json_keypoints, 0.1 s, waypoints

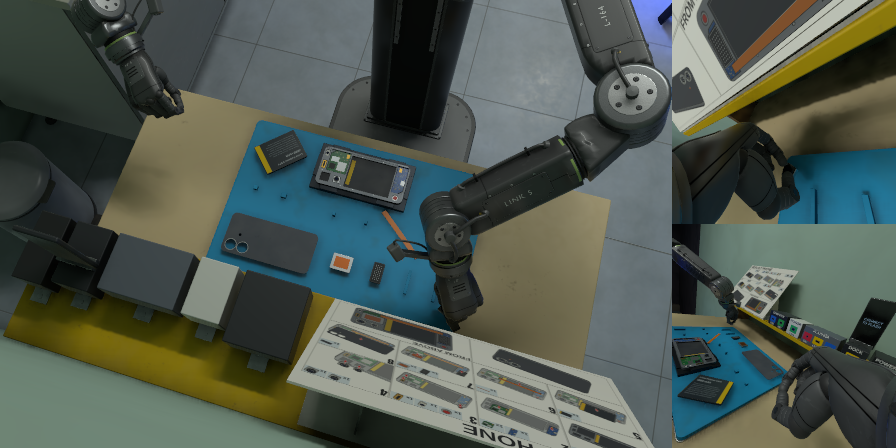R 430 -321 142, 1 50 -87, 87 43 25, 0, tips 15 33 90, 17 42 91, 6 37 57, -8 35 51, -18 34 46. L 620 202 40, 0 0 -100, -81 -59 0, 3, tips 15 -27 90, 16 -48 91, 6 -37 58, -8 -34 51, -18 -34 47. Base. Camera 855 113 1068, -30 -12 -95, -28 96 -3
{"right": {"points": [428.9, -380.4, 246.3, 421.2, -324.8, 139.8, 438.5, -316.2, 144.9], "thumb": [14.5, 33.1, 89.6], "index": [16.9, 42.3, 90.9], "middle": [5.7, 36.9, 57.1], "ring": [-8.4, 34.8, 50.7], "little": [-18.2, 33.6, 45.9]}, "left": {"points": [619.7, 201.9, 160.0, 610.9, 195.0, 39.9, 629.6, 208.6, 40.0], "thumb": [14.8, -26.9, 90.2], "index": [15.7, -48.5, 91.4], "middle": [5.5, -36.7, 57.8], "ring": [-8.5, -34.3, 51.2], "little": [-18.1, -33.7, 46.7]}, "base": [0.0, 0.0, 0.000]}

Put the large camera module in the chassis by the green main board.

{"right": {"points": [428.5, -379.8, 247.3, 420.8, -325.2, 140.3, 438.3, -316.8, 145.2], "thumb": [15.0, 35.0, 89.1], "index": [17.2, 40.6, 90.0], "middle": [5.7, 36.9, 56.8], "ring": [-8.4, 34.9, 49.4], "little": [-18.0, 33.6, 46.0]}, "left": {"points": [583.2, 148.4, 180.1, 574.1, 144.1, 60.1, 592.6, 151.7, 60.1], "thumb": [15.2, -29.6, 89.1], "index": [16.3, -46.1, 90.1], "middle": [5.5, -36.6, 58.0], "ring": [-8.5, -34.5, 50.8], "little": [-17.8, -33.8, 46.7]}, "base": [0.1, -0.1, 0.000]}
